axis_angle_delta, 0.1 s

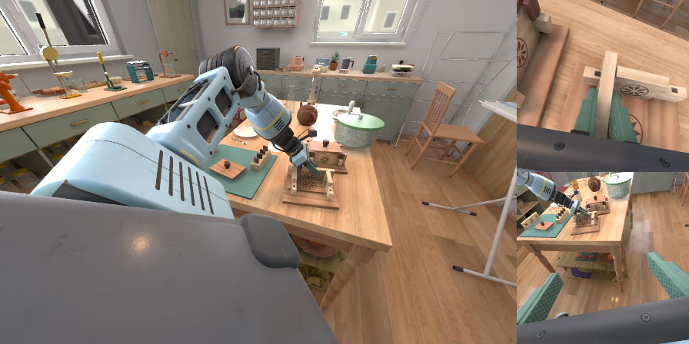R 378 -185 355, 38 84 -40, 92 -40 3, 110. L 591 535 66, 63 -37 -68, -50 -86 0, 16. Base. Head 69 37. Camera 171 81 490, 28 75 -60, 94 -35 0

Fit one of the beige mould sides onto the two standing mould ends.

right position: 0.0 0.0 0.0
left position: 0.0 0.0 -0.1; rotation: -0.07 0.92 -0.38 0.1; gripper: 2.8
base: 0.0 0.0 0.0
